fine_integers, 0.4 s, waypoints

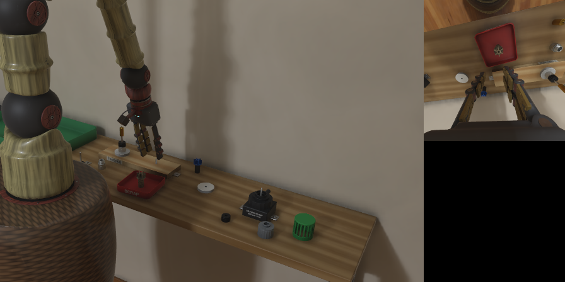R 451 126 127, 25 5 -97, -20 98 0, 46. Camera -360 -995 792, 63 66 -41, 74 -67 5
45063,12566,12738,-2837,28673,378,4559

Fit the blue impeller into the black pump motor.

60998,10684,11994,-1377,28816,149,4560
